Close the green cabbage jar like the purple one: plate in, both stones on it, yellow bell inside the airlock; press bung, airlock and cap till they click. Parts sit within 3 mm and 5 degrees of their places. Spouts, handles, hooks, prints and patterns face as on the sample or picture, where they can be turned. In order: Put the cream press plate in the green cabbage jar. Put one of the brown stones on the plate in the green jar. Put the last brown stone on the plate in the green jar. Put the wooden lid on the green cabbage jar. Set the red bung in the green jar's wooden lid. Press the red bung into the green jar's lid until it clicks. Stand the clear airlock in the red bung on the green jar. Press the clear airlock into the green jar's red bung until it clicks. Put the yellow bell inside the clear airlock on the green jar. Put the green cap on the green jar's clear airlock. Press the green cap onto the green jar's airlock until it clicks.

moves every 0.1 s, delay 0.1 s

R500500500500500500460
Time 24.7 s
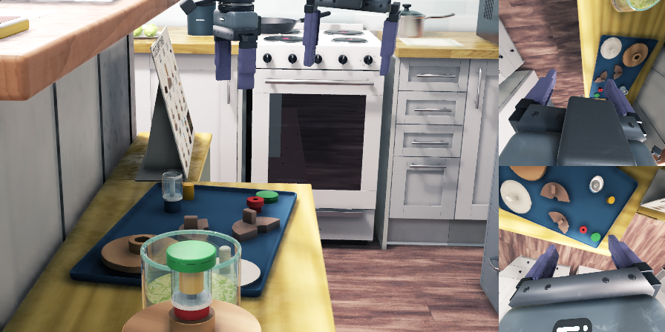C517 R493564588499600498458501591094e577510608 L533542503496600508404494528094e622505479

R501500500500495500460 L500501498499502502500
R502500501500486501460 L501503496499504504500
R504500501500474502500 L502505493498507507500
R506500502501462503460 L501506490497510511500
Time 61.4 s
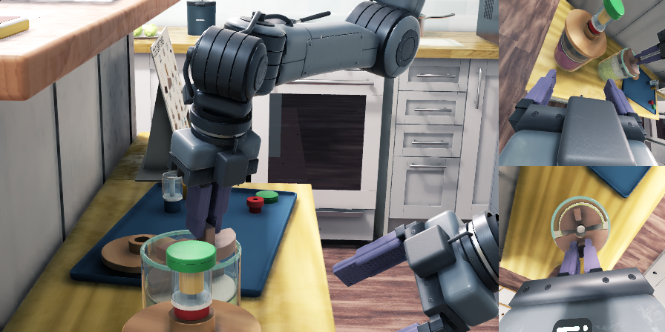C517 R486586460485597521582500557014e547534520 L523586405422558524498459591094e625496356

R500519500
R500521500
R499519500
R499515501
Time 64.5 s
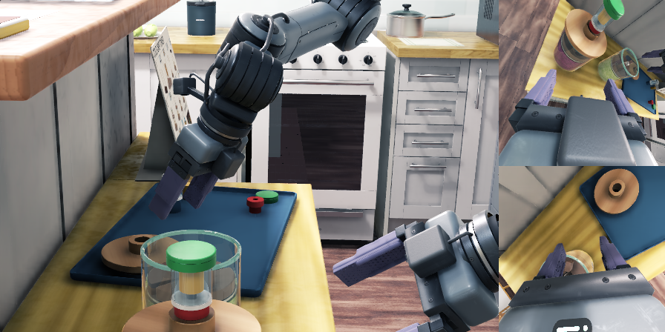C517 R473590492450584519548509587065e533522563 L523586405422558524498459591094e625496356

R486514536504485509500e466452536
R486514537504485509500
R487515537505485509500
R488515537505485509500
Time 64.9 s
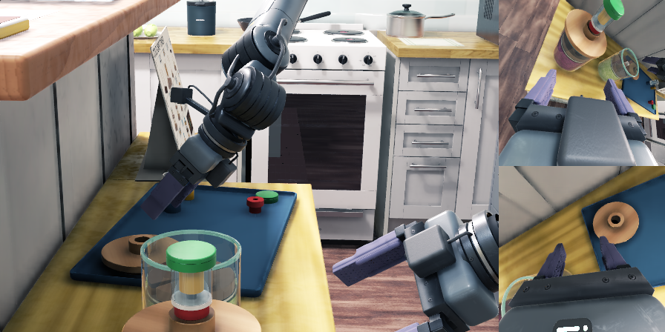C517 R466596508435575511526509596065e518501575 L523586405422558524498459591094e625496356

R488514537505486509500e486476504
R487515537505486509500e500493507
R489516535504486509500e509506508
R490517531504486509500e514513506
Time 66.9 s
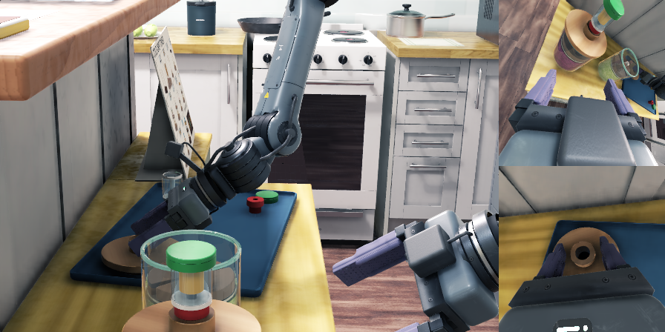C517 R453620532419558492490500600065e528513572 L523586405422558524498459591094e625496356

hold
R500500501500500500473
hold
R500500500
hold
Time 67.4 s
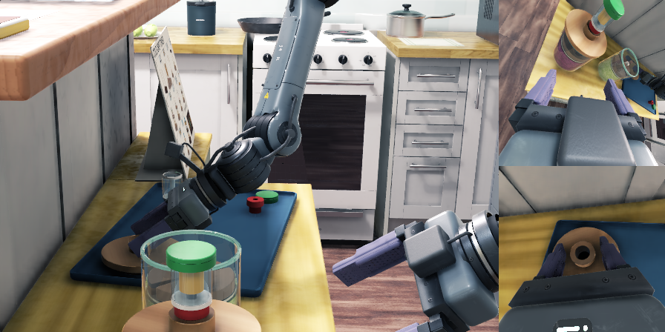C517 R453620532419558492490500600062e528513572 L523586405422558524498459591094e625496356

hold
hold
hold
hold
hold
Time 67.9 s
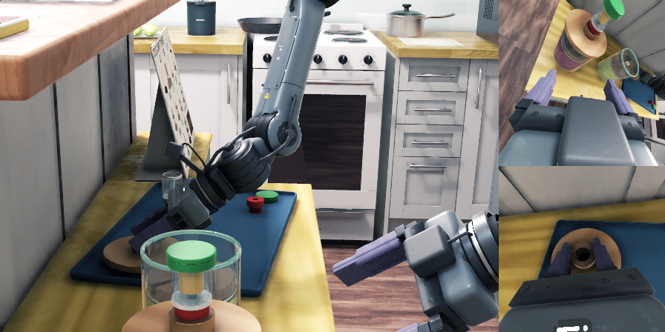C517 R453620532419558492490500600041e528513572 L523586405422558524498459591094e625496356

hold
R501488498
R502475495500499500500
R504465487500497500500
R508460477500495500500e500482521
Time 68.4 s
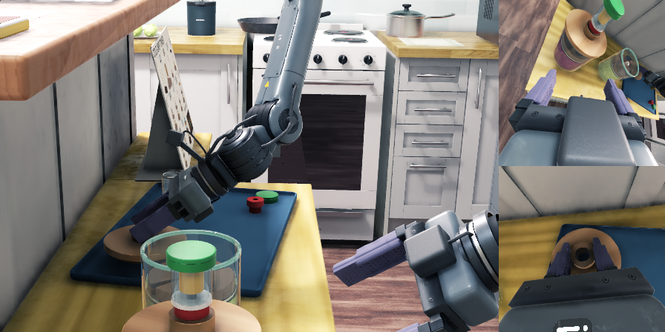C517 R455610529419558491488500599041e526507578 L523586405422557524498459591094e625496356

R510459469499495500500e501485518
R510460467499494500500
R510461466500494501500
R511463465500494501500
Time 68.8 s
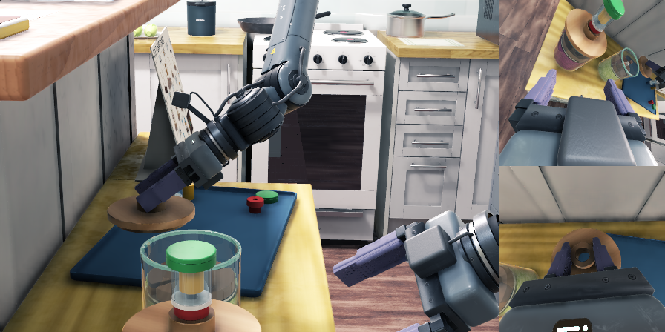C517 R459594516420558484481500598041e526502584 L523586405422558524498459591094e625496356

R514469461500494500500
R514475457500494500500
R516484453500494500500
R517491451500495500500e486508474
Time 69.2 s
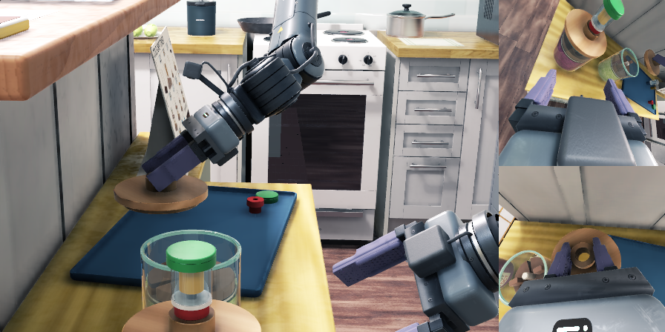C517 R466581496422558477471500596041e521500581 L523586405422558524498459591094e625496356

R517496450500495500500
R517499450499494500500
R518502452499494500500
R516503455500495500500
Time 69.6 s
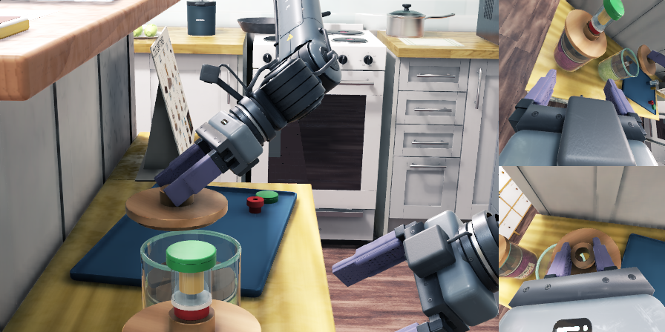C517 R473580477424558471464500593041e517504570 L523586405422558524498459591094e625496356

R512505466500496500500
R507508480
R504506492500499500500
R501502498
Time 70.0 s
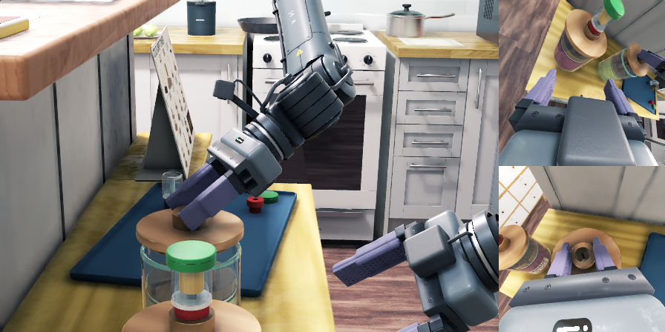C517 R478583464425558467460500592041e516509559 L523586405422558524498459591094e625496356

hold
hold
hold
R500502500
R500505500
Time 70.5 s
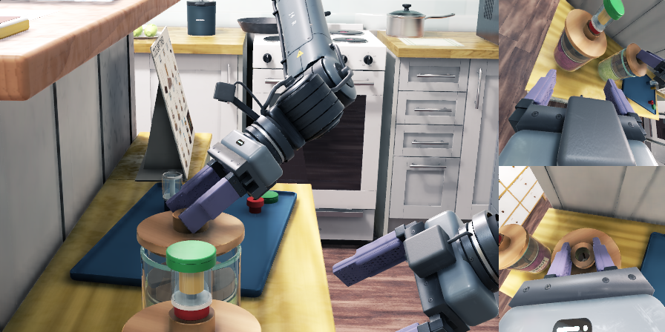C517 R478583464425558467459500591041e516509558 L523586405422558524498459591094e625496356

R500507500
R500507500
R501507500
R501506501
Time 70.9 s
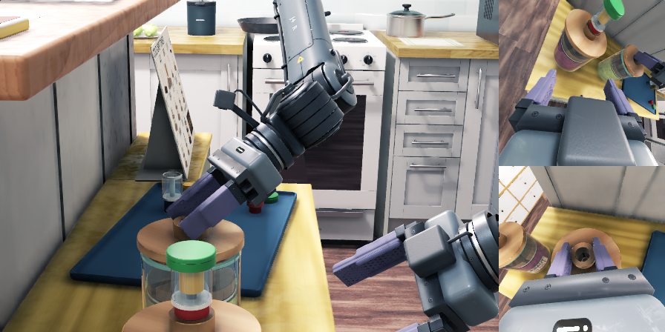C517 R478586464425558467459500591041e517511557 L523586405422558524498459591094e625496356

R500505501501500500500
R500504501
R500503501
R500501500500500500500
hold
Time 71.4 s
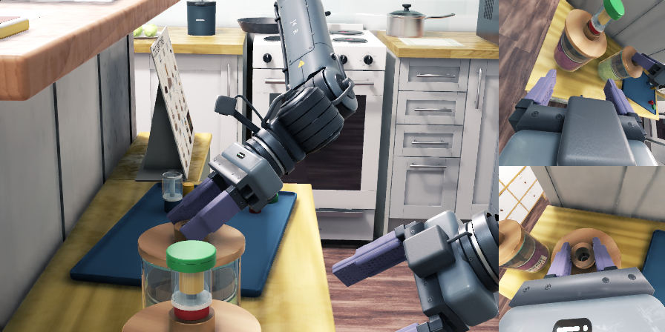C517 R478587464425558467459500591041e517511557 L523586405422558524498459591094e625496356

hold
R500500500
hold
hold
hold
R500500500500500500515
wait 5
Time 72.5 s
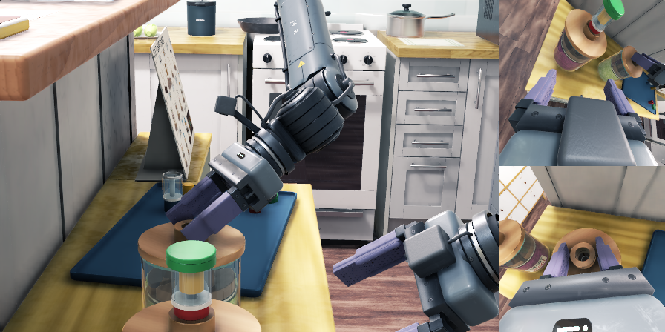C517 R478587464425558467459500591056e517511557 L523586405422558524498459591094e625496356

hold
hold
R504488502
R507477506500501500500
R507476518500505500500
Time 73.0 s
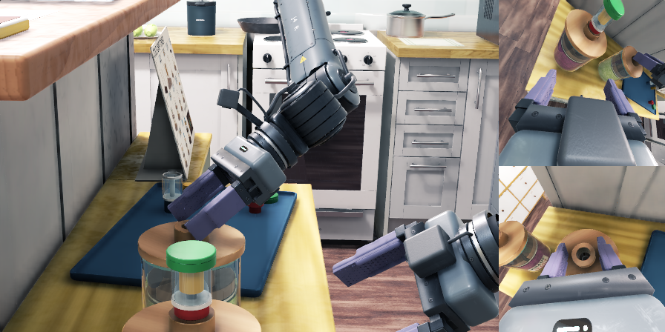C517 R480584464425558467459500591056e517510558 L523586405422558524498459591094e625496356

R507482531500508499500
R508495543500510499500e511501521
R509508550500510500500e528515526
R511514552500510500500e536518529
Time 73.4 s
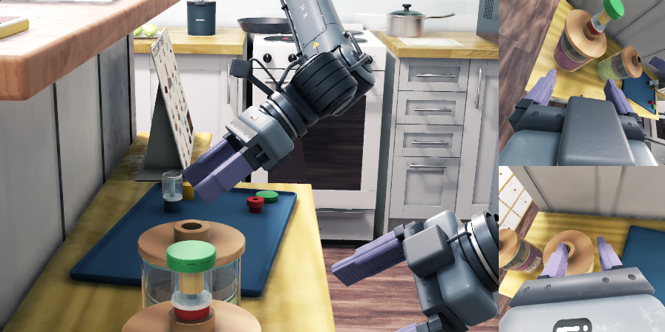C517 R483579483422559478473500596056e521509569 L523586405422558524498459591094e625496356

R510514553500510500500e532511528
R509513553500510500500e532507527
R510514553501510500500e531504526
R511514552500510500500e532502525
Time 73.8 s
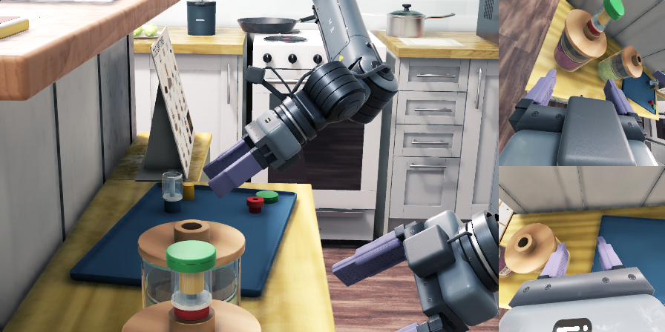C517 R487584503420559488486500599056e532512579 L523586405422558524498459591094e625496356

R510514552500510500500e529498524
R510514553500510499500e522493521
R510514552500510499500e517490519
R510514552500510500500e516491517
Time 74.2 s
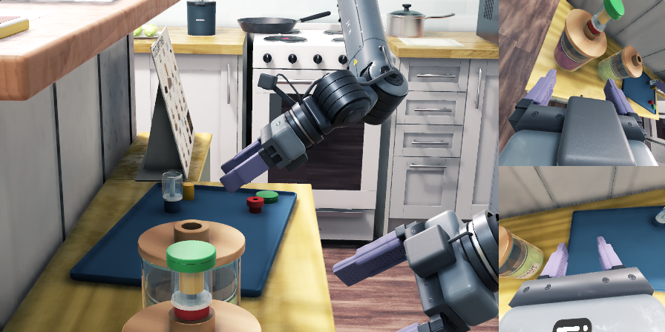C517 R491591527420560501501501600056e544511590 L523586405422558524498459591094e625496356

R511514553500510500500e515490516
R511513553500510499500
R510513553500510499500
R510514552500510500500
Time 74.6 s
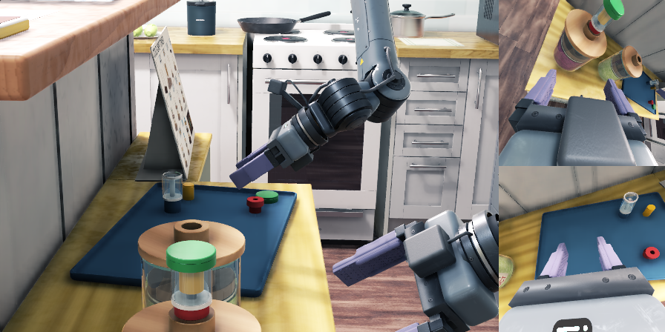C517 R496597551421561513516501599056e551506598 L523586405422558524498459591094e625496356

R511514552500510499500
R511513552500510499500e509489510
R510513552501510500500
R510516550500509499500
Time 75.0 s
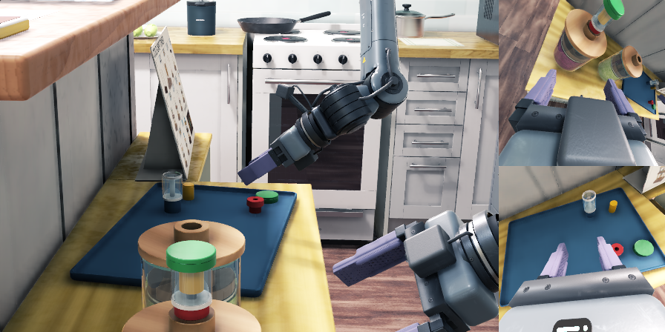C517 R500603574424561525531500595056e557501603 L523586405422558524498459591094e625496356

R511518546500509499500
R507517532500507499500
R504517515500504499500
R501511505
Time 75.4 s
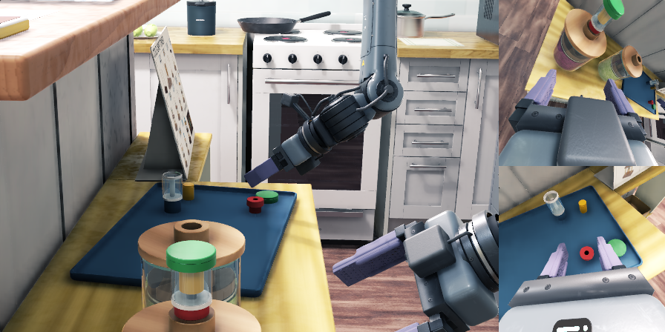C517 R504612592429562533542500591056e560501604 L523586405422558524498459591094e625496356

hold
hold
R500500500
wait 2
R497511502
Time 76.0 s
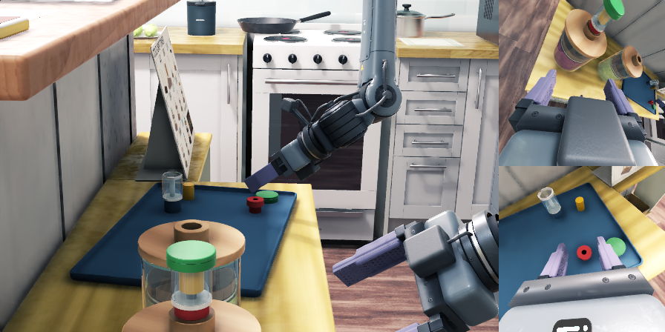C517 R504613592429562534543500590056e560502604 L523586405422558524498459591094e625496356

R494521503
R494520501
R495514501
R498507502
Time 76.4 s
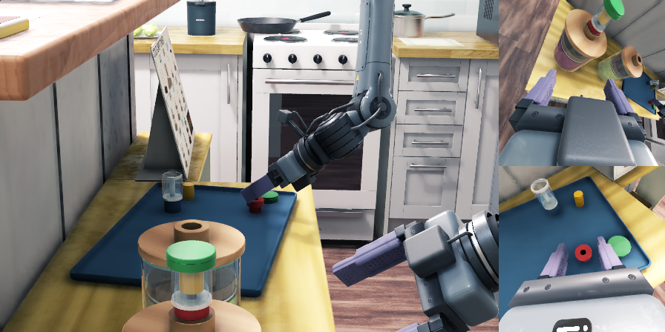C517 R502619593429562534543500590056e559507600 L523586405422558524498459591094e625496356

hold
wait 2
R500500500500500500472
hold
hold
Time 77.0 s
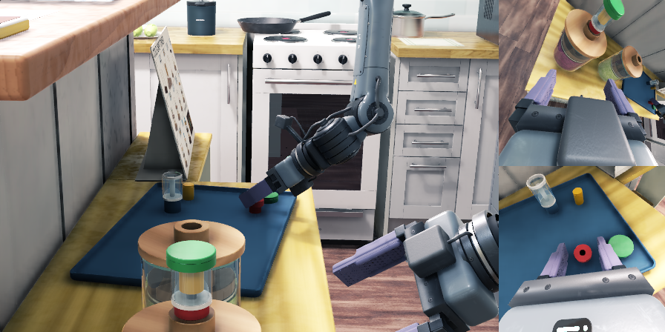C517 R501621593429562534543500590056e559508599 L523586405422558524498459591094e625496356

hold
hold
hold
hold
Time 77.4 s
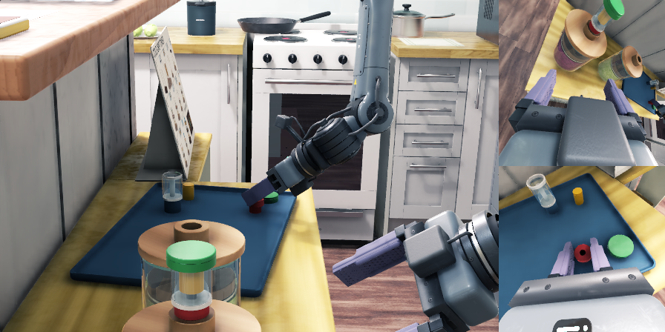C517 R501621593429562534543500590033e559508599 L523586405422558524498459591094e625496356

R500500500500500500495
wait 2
R499489496
R498477490500499500500e497486510
R495473477500496500500e494487509
R491473462500492501500
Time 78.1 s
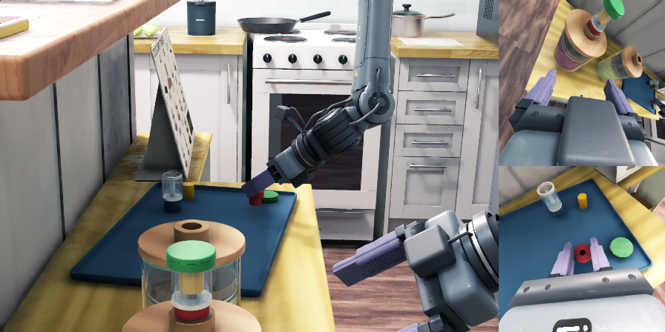C517 R501615590429562533541500591033e558504601 L523586405422558524498459591094e625496356

R490476452500490501500
R490479450500490500500
R490481449500490500500
R490480450500490501500e488504493
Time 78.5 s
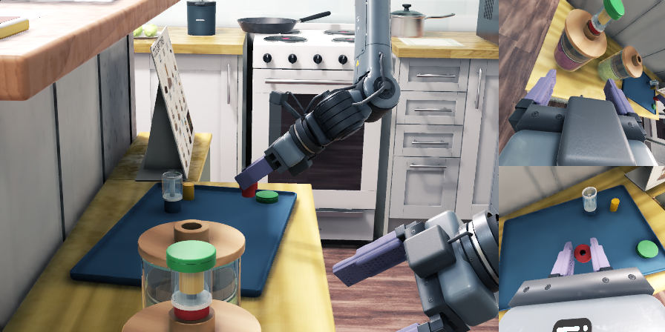C517 R496603566424562521526500597033e555503602 L523586405422558524498459591094e625496356

R490481449500490501500e486504492
R490481450500490500500e487505491
R491481450500490500500e487505490
R490480450500490500500e486506489
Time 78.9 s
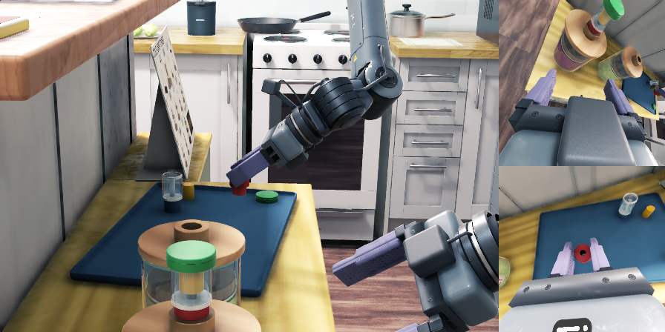C517 R493596546422562510513500599033e550505598 L523586405422558524498459591094e625496356

R490481449500490500500e485506488
R490481449500490500500e484507486
R491481450499490500500e483506485
R491481450499490500500e482505485
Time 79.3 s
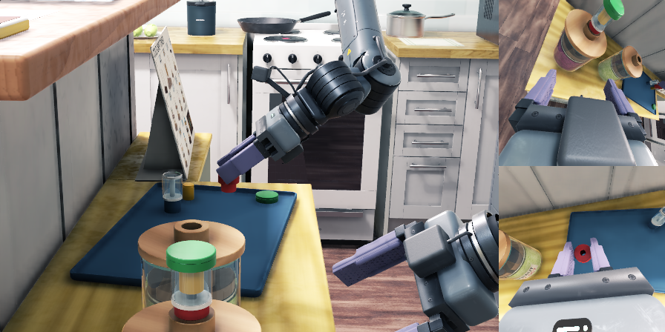C517 R489587524421562498497500600033e543508593 L523586405422558524498459591094e625496356

R491481450500490500500e482504483
R491481449500490500500e482504482
R491483449500490500500e482504481
R491485449500489500500e482504480
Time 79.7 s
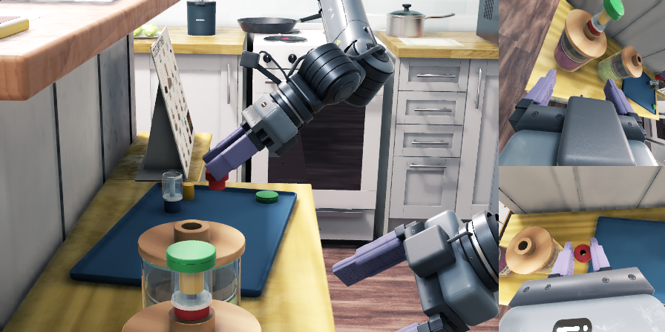C517 R485578501423562486482500598033e535510585 L523586405422558524498459591094e625496356

R492488448500490500500e483504478
R491492447499490500500e485506476
R491497448499490500500
R492502453500491500500
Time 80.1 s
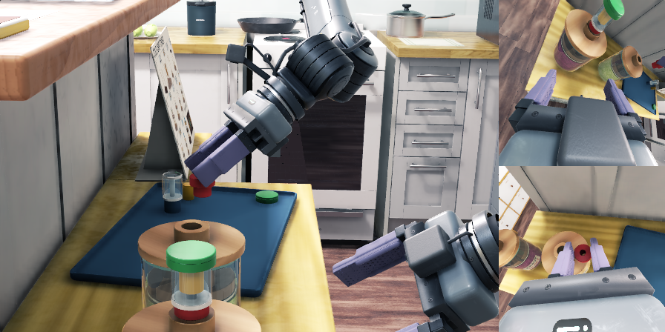C517 R481574477425561474467500594033e528512574 L523586405422558524498459591094e625496356

R495507467500494500500
R498509481500496500500
R499508493
R500505499
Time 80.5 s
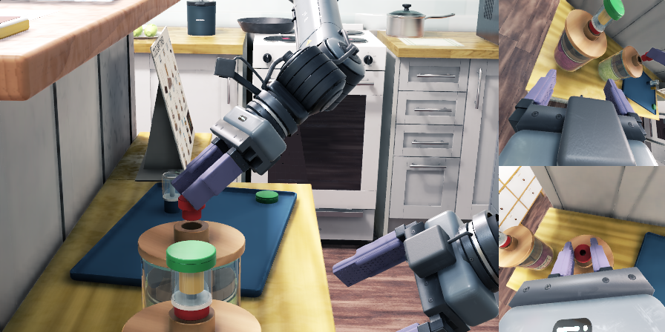C517 R479577464428561468459499591033e526516565 L523586405422558524498459591094e625496356

R501503500
hold
R500501500
hold
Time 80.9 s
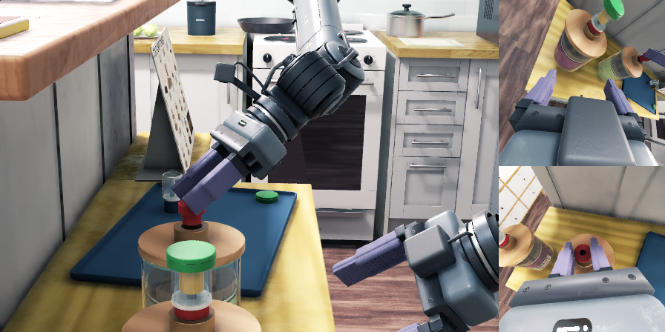C517 R480578464428561468459500591033e526516565 L523586405422558524498459591094e625496356

hold
R500503500
R500506501500500499500
R500507501
R499507500
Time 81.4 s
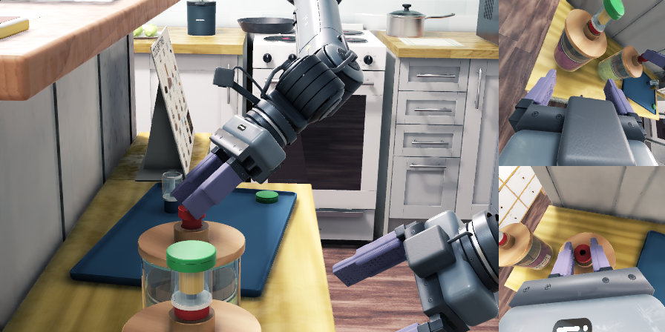C517 R480580464428562468459500591033e526517565 L523586405422558524498459591094e625496356

R500506500
hold
hold
R501500500500500500500
hold
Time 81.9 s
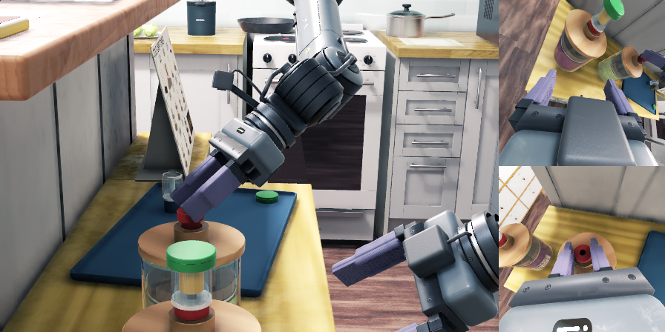C517 R479580464428561468459500591033e526517564 L523586405422557524498459591094e625496356

hold
hold
R500500500
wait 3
R500500500500500500510
R500500500500500500509
hold
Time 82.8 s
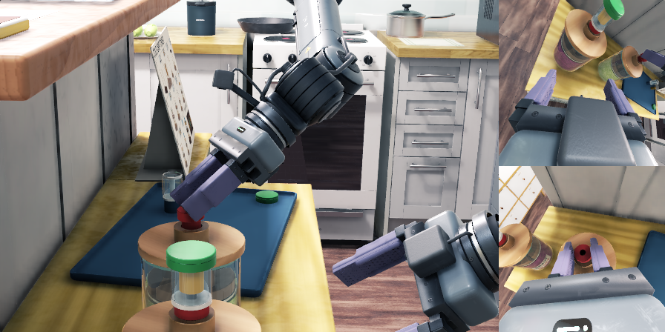C517 R479580464428561468459500591033e526517565 L523586405422558524498459591094e625496356

hold
hold
R500499500
R501496501
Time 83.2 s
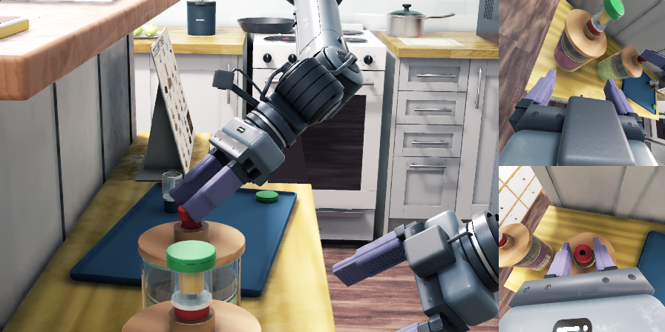C517 R479580464428561468459500591042e526517565 L523586405422558524498459591094e625496356

R501493501
R501492501
R500493500
hold
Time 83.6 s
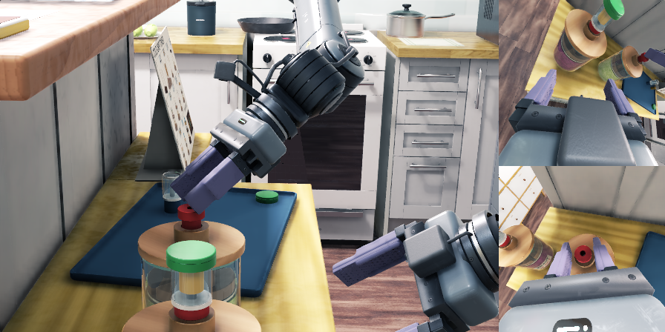C517 R480577465428561468459500591042e526516566 L523586405422558524498459591094e625496356

hold
R500500500500500500475
hold
hold
hold
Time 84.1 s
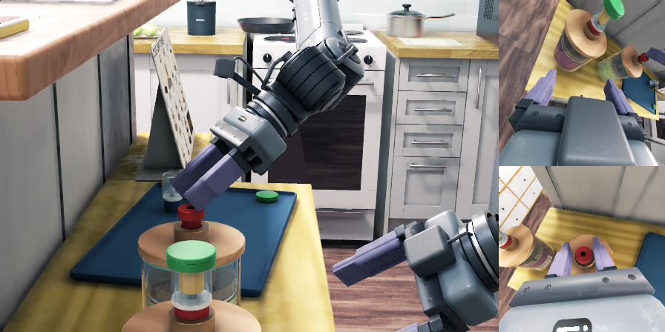C517 R480576465428561468459500591033e526516566 L523586405422558524498459591094e625496356

hold
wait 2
R501502500
R501506500
R501509500501500499500
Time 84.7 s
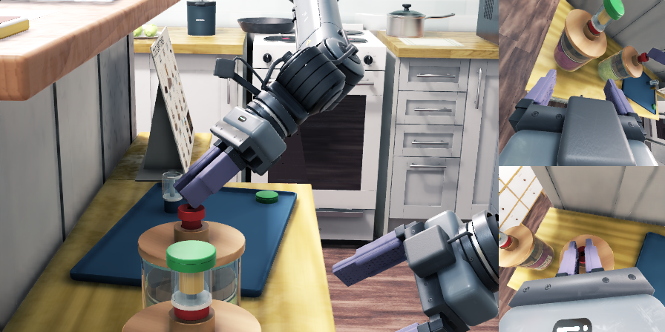C517 R480577465428561468459500591017e526516566 L523586405422558524498459591094e625496356

R502511501501500498500
R504515502501500497500
R506518503502500497500
R507520504503500497500
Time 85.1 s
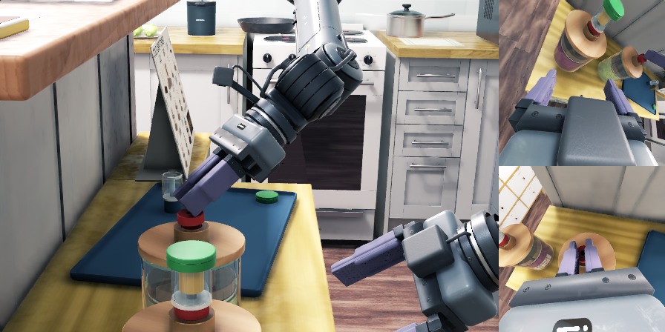C517 R480579464429562468459501591017e527517565 L523586405422557524498459591094e625496356

R508523505503500496500
R509524505
R507522505
R506518504
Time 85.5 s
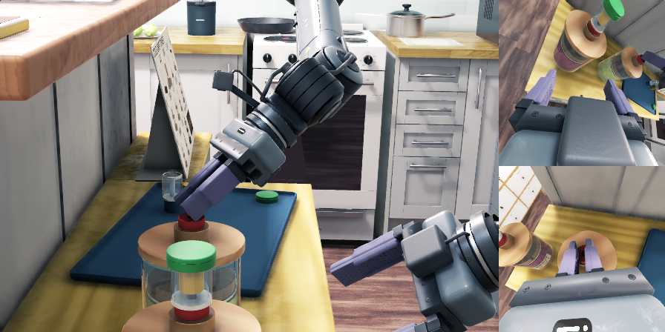C517 R480581464429562468460501592017e527517565 L522586405422557524498459591094e625496356

R504512504502500498500
R502506503501500500500
R500500501501500500500
R500498500
